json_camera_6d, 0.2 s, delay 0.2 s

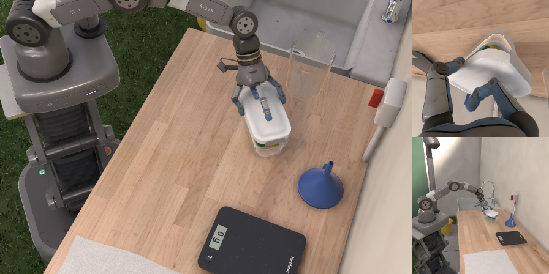R 135 -79 1417, 22 85 48, 96 -28 7, 93, tips 0 -44 125, -17 0 79, 0 62 124, -95 0 109. Camera 1224, 3 -56 -83
{"arm": {"position": [0.135, -0.079, 1.417], "rotation": [-0.194, -0.449, 0.872, 0.957, -0.284, 0.067], "gripper": 0.093, "thumb": [0.000, -0.044, 0.125], "index": [-0.017, 0.000, 0.079], "middle": [0.000, 0.062, 0.124], "ring": [-0.095, 0.000, 0.109]}}

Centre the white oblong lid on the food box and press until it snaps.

{"arm": {"position": [0.134, -0.076, 1.420], "rotation": [-0.192, -0.434, 0.880, 0.956, -0.287, 0.067], "gripper": 0.078, "thumb": [0.000, -0.031, 0.123], "index": [-0.017, 0.000, 0.079], "middle": [0.000, 0.045, 0.126], "ring": [-0.096, 0.000, 0.109]}}
